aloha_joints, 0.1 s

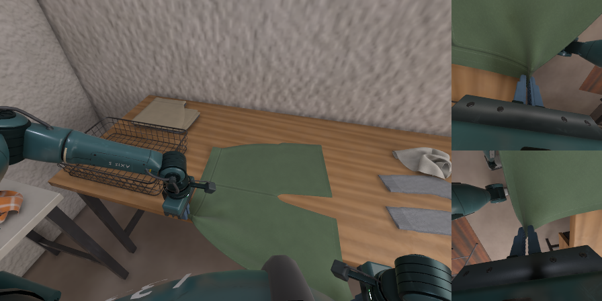R joints 70 66 -112 136 -128 69 -11, 255 -237 856, 1 0 -100, 100 -1 1, 7. L joints 80 50 -114 110 -108 64 -23, 379 217 843, -1 0 -100, -100 -1 1, 5. Torso joints 462. Base. Head 14 43. Camera 109 20 1395, 71 18 -68, 25 -97 0
[1.397, 0.864, -1.993, 1.928, -1.887, 1.109, -0.398, 0.05, 1.216, 1.153, -1.959, 2.369, -2.231, 1.209, -0.192, 0.06, 0.462, 0.000, 0.000, 0.000, 0.248, 0.750]

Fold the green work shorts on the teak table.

[1.396, 0.862, -1.993, 1.922, -1.883, 1.109, -0.403, 0.06, 1.217, 1.150, -1.958, 2.364, -2.225, 1.209, -0.195, 0.07, 0.462, -0.045, 0.000, 0.000, 0.247, 0.753]
